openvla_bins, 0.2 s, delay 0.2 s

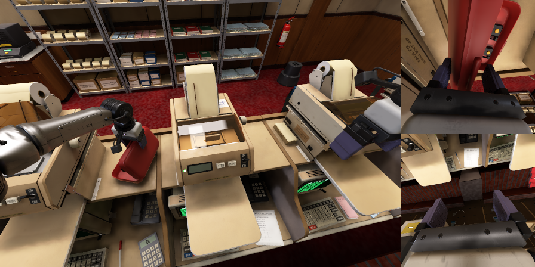R 337 24 304, 0 66 75, 98 -14 13, 94. L -274 39 617, 2 66 75, -98 -13 13, 64. Base. Camera 649, 0 -66 -75

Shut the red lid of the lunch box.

128 128 128 128 128 128 255 114 132 137 124 139 118 164 128 128 128
